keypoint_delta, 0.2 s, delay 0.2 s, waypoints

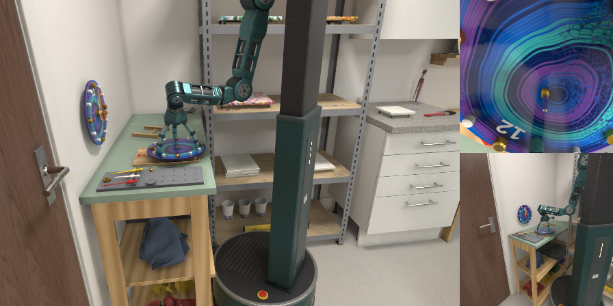R -220 417 1145, -2 100 7, 27 7 -96, 148, tips 0 -84 153, 74 43 152, -75 44 152. Base. Camera 1330, 0 38 93, 100 0 0

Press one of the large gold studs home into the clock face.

R496484511494513475511489492t500513504i497499501m503498501 B500500500
